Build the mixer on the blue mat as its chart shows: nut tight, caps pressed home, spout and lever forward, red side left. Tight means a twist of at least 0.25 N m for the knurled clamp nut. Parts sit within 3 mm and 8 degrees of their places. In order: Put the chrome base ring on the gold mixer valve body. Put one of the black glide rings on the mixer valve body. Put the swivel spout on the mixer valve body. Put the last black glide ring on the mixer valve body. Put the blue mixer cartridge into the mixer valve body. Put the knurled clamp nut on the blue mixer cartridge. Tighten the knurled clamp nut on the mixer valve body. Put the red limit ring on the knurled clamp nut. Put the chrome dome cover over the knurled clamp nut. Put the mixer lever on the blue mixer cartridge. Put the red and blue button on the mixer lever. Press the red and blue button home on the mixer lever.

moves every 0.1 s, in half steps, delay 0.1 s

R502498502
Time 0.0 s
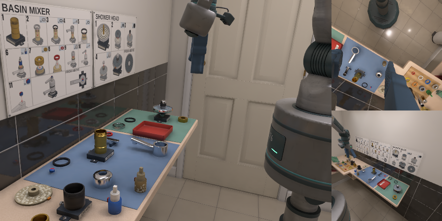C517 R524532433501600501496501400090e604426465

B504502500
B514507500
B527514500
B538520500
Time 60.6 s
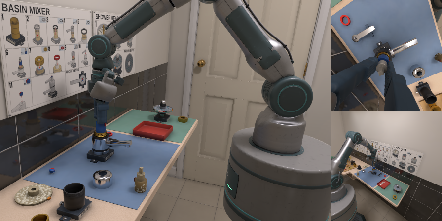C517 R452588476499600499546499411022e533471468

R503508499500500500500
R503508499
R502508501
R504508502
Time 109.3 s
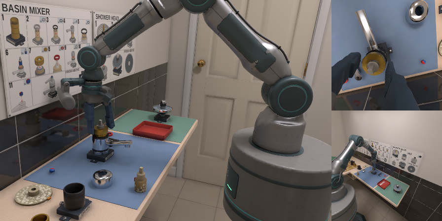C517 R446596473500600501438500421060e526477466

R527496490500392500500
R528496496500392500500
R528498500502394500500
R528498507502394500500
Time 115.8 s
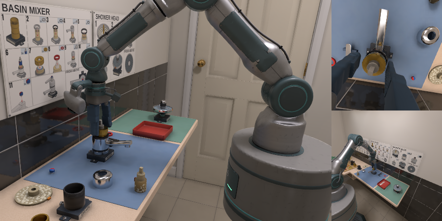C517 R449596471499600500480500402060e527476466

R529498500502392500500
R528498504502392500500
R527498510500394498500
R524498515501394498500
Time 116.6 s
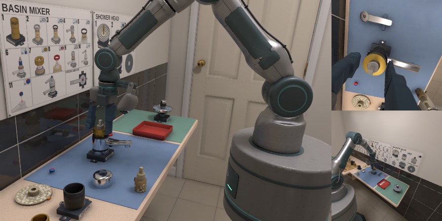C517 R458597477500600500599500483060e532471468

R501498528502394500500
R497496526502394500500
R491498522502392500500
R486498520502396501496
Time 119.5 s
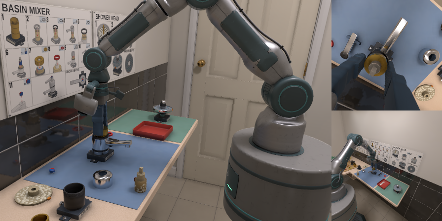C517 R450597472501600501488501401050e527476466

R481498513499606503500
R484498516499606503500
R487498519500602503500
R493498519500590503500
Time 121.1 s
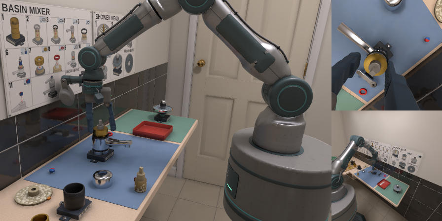C517 R444597477500600500405500468060e524479468

R510498476502404501500
R518498478500396500500
R524496483500394500500
R527498488500392500500
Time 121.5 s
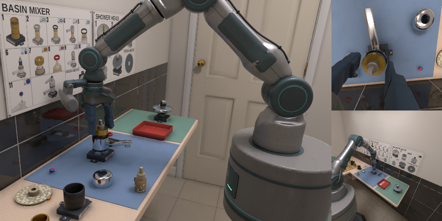C517 R447597472500600500452500412060e526477466

R527498492502392499500
R529498497502392499500
R528498503500392500500
R527498509500394500500
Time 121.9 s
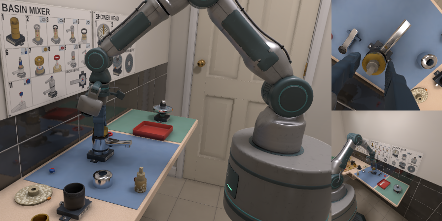C517 R453597471500600500530500404060e529474466

R526498512503394499500
R523498517503392499500
R519496521501392498500
R514496524500392500500
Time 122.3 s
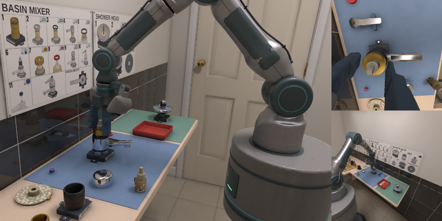C517 R457597475500600500589500454060e531472467

R511498526500392500500
R505498528502392499500
R498498528502394500500
R493498525502394500500
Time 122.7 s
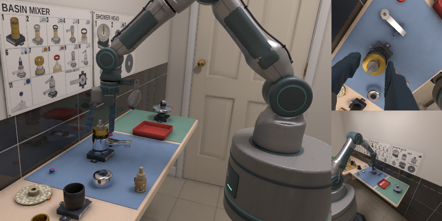C517 R458597480500600500597500523060e532472470

R488498521502392501496
R485496514502402501500
R485498508501420501486
R488498501503450500500
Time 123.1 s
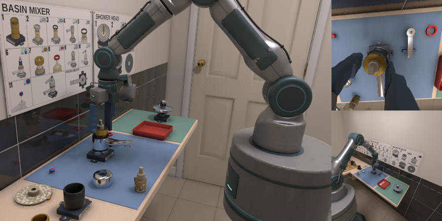C517 R455597484500600499556501583053e530473472

R498498501502480499500
hold
R502498499501500502493
R505498497501520502504
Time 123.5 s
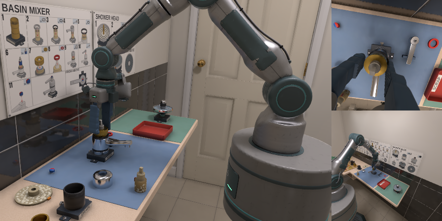C517 R454597484500600500543500590051e529474472

R512498492500550500500
R516498487499578498500
R515498482497596500500
R513498479497604500500
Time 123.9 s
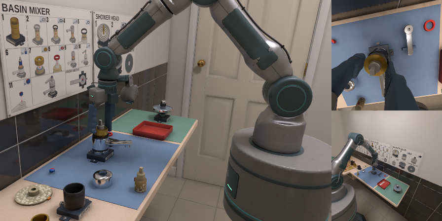C517 R456597482500600501582500557051e531473471

R509498477497606500500
R504498476497606501500
R499498475496608501500
R494498476496608502500
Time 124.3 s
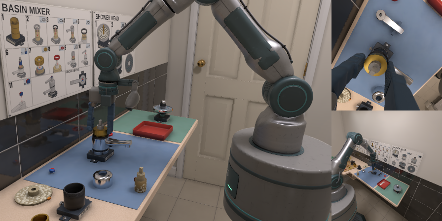C517 R457597477500600501598500481051e531472468

R490498478496608503500
R485498480496606502500
R482498483497606502500
R479498487499608501500
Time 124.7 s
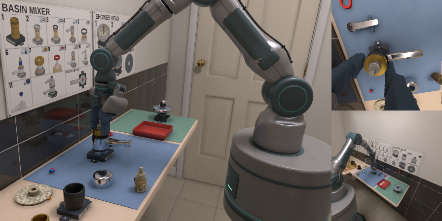C517 R455597473501600501555500416051e529474466

R477498492499608502500
R477498497499606504500
R477498502497606504500
R478498506498608502500
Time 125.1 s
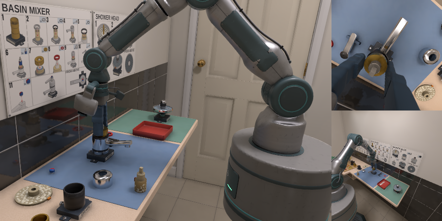C517 R450597472501600500478501402051e527476466

R480498512498608502500
R483498516499606503500
R487498519500606503500
R491498519500596503500
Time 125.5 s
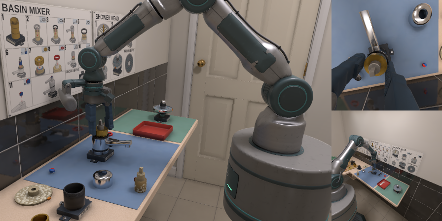C517 R446597475501600500421501439051e525479467

R497498517501580503500
R499498513501552503500
hold
R502498502500504502500
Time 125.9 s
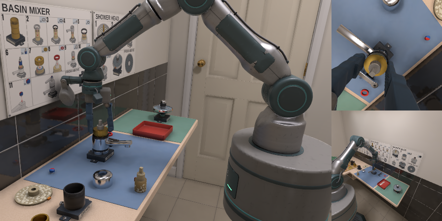C517 R445597478501600500401501485051e524480469

R502498500
hold
R502498500502498502510
R502498500502498502509
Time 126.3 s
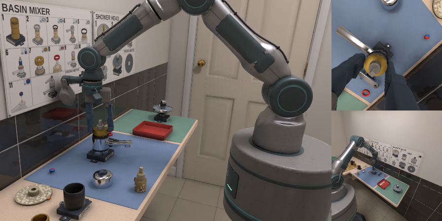C517 R445597478501600500401501486051e524480469

hold
hold
hold
R501498494500480500500
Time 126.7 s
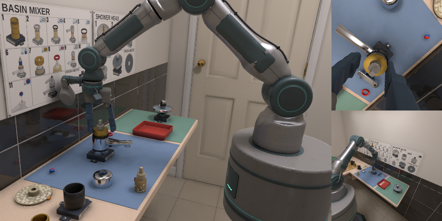C517 R445597478500600500401500485060e524479469

R500498486500450500500
R502496478500422500500
R510496476500404500500
R517496480500396500500
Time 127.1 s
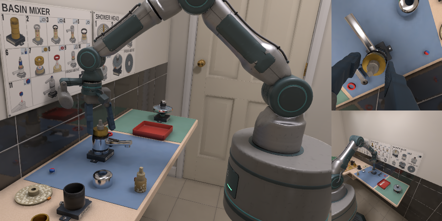C517 R445597474500600500422500438060e524479467

R524498483500392500500
R525498486500392500500
R527498492500392500500
R529498497502394499500
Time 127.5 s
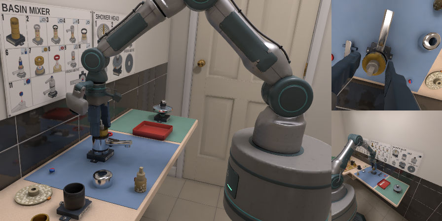C517 R449597471500600500480500402060e526477466

R528498503502394500500
R527498507500392500500
R526496512500392500500
R523498517500392500500
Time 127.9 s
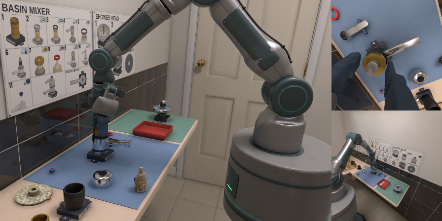C517 R455597472500600500556500417060e529473466

R519498521503392500500
R515498526503392500500
R511498526502394499500
R503498526502394499500
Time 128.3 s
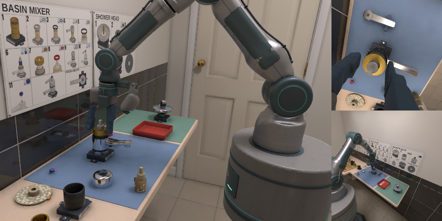C517 R458597477500600500599500483060e532472468

R498498526502392500500
R495498526502392500500
R490496524502392501496
R485496517503404499500
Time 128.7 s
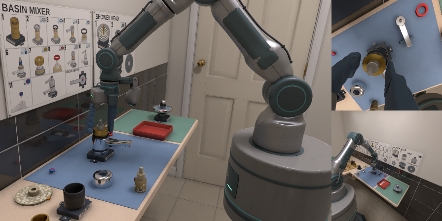C517 R457597483500600500575500566060e531473472

R483496507501420499486
R487498500500448500500
hold
R500498500501496502500
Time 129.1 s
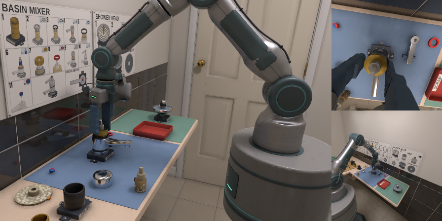C517 R454597484500600500543500590051e529475472

R502498499501502502494
R505498497500522500500
R510498493500550500500
R514498488500576500500
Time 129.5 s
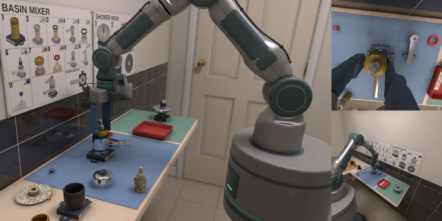C517 R455597484500600500557500582050e530474472

R515498483500596500500
R513498479497606500500
R509500477497608500500
R505498474496608500500
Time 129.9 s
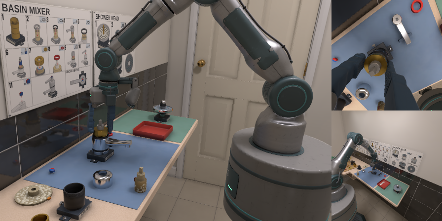C517 R457597480500600501598500521050e531472469

R500498473496606501500
R494500476496606502500
R490498478496606501500
R485498480496608502500
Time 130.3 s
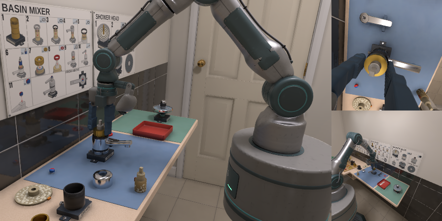C517 R457597476500600501588500453050e531472468

R482498483497608502500
R479498487497606503500
R477498492498606503500
R476498497497606503500
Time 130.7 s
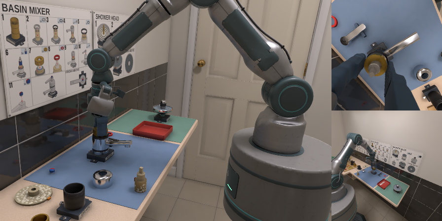C517 R453597472501600501528501404050e529474466

R475498501498608502500
R476498506498608502500
R480500511498606502500
R482500514499606503500
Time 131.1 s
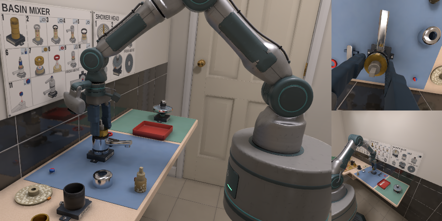C517 R448597473501600500450501413050e526477466

R485500520500608503500
R489498520500598503500
R494498517501580503500
R497498512501550503500
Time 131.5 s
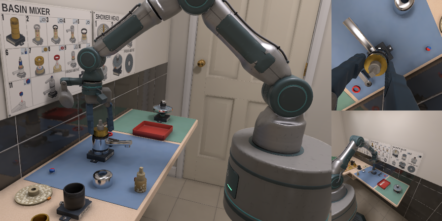C517 R445597477501600500403501476050e524480469

R500498506500522502500
hold
hold
R502498500500498502510
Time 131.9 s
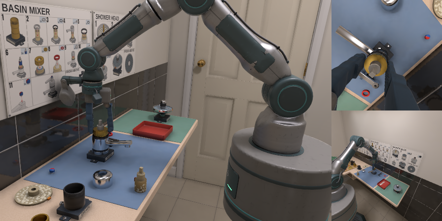C517 R445597478501600500401501486050e524480469

hold
hold
hold
R502498500
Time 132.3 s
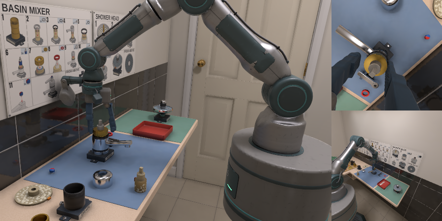C517 R445597478500600500401500485060e524480469

R501498494500478500500
R500498486502446500500
R503498478502416500500
R511496474500398500500
